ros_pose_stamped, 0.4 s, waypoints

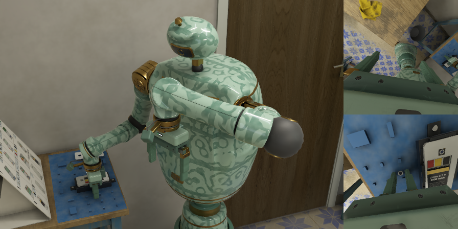R 280 -333 18, 0 0 -100, -43 -90 0, 24. L 368 184 436, 0 0 -100, 0 -100 0, 110. Base. Camera 1017 880 1074, -62 -64 -45, -72 69 -1
right_pose: {position: {x: 0.2799, y: -0.3332, z: 0.0184}, orientation: {x: 0.975, y: -0.222, z: -0.001, w: 0.002}}
right_gripper: {position: 0.0236}
left_pose: {position: {x: 0.3678, y: 0.1840, z: 0.4359}, orientation: {x: 1.000, y: 0.000, z: -0.002, w: 0.001}}
left_gripper: {position: 0.1100}
base: {forward: 0.0000, left: 0.0000, turn_left: 0.000}

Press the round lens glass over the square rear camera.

right_pose: {position: {x: 0.2799, y: -0.3324, z: 0.0108}, orientation: {x: 0.975, y: -0.222, z: 0.000, w: 0.002}}
left_pose: {position: {x: 0.3677, y: 0.1838, z: 0.4359}, orientation: {x: 1.000, y: 0.000, z: -0.002, w: 0.001}}
